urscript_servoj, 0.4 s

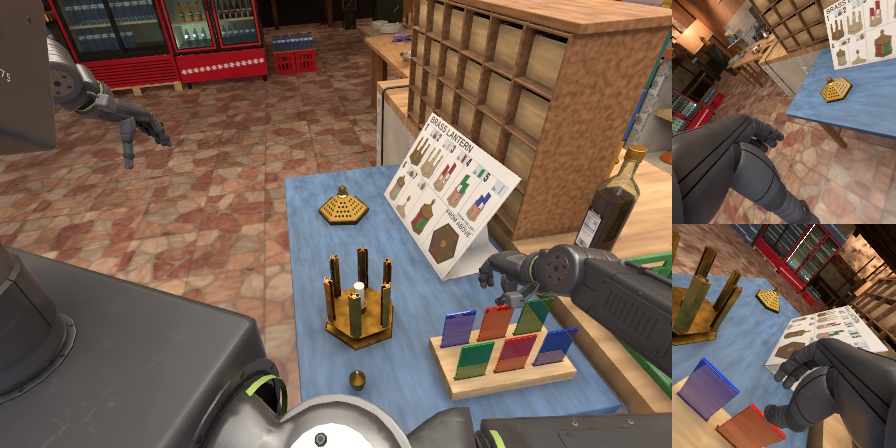R joints 101 76 -119 102 104 -27 -20, 526 -327 164, 12 9 -99, 81 57 15, 26, tips 12 20 104, 20 59 106, 5 59 106, -8 34 56, -18 33 50. L joints -10 114 25 115 95 -61 38, 477 337 387, 0 0 -100, -100 0 0, 81, tips 13 10 103, 18 -89 104, 3 -90 105, -11 -90 102, -24 -88 86. Torso joints 772. Base. Camera 0 -252 683, 73 32 -60, 36 -93 -6
servoj([1.7573, 1.3248, -2.0700, 1.7836, 1.8074, -0.4713, -0.3465]) # right
rq_move(172) # right
set_thumb([0.012, 0.020, 0.104]) # right
set_index([0.020, 0.059, 0.106]) # right
set_middle([0.005, 0.059, 0.106]) # right
set_ring([-0.008, 0.034, 0.056]) # right
set_little([-0.018, 0.033, 0.050]) # right
servoj([-0.1722, 1.9917, 0.4306, 2.0072, 1.6667, -1.0660, 0.6662]) # left
rq_move(0) # left
set_thumb([0.013, 0.010, 0.103]) # left
set_index([0.018, -0.089, 0.104]) # left
set_middle([0.003, -0.090, 0.105]) # left
set_ring([-0.011, -0.090, 0.102]) # left
set_little([-0.024, -0.088, 0.086]) # left
set_torso([0.772])
set_base([0.000, 0.000, 0.0000])

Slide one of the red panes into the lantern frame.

servoj([1.7292, 1.3406, -2.0876, 1.7603, 1.7457, -0.4179, -0.2789]) # right
rq_move(173) # right
set_thumb([0.013, 0.020, 0.104]) # right
set_little([-0.018, 0.033, 0.049]) # right
servoj([-0.1718, 1.9924, 0.4306, 2.0079, 1.6660, -1.0664, 0.6671]) # left
set_base([0.000, 0.000, 0.0002])
